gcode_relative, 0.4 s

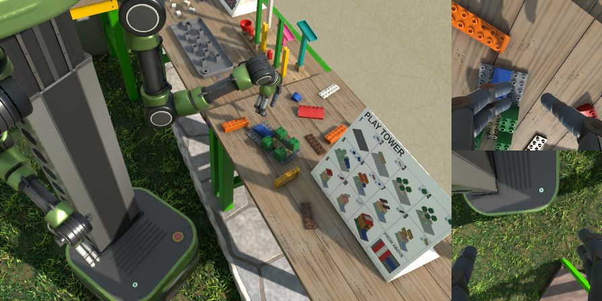R 72 -222 644, 0 0 -100, 100 0 0, 126, tips 0 -75 146, 12 74 147, -12 74 147. L 313 524 845, 1 0 -100, 7 100 0, 37, tips 0 27 144, 12 -28 146, -12 -28 146. Base. Camera 823 -417 1942, -37 50 -79, 80 60 0

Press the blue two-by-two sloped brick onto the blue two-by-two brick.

T1 G91 G1 X0.3 Y0.3 Z0.1
T2 G91 G1 X15.8 Y107.1 Z-4.3 A0.0 B0.3 C10.3 S32.5
T2 M100 (thumb) 0.0 -2.8 0.2
T2 M100 (index) 0.0 2.9 -0.1
T2 M100 (middle) 0.0 2.9 -0.1
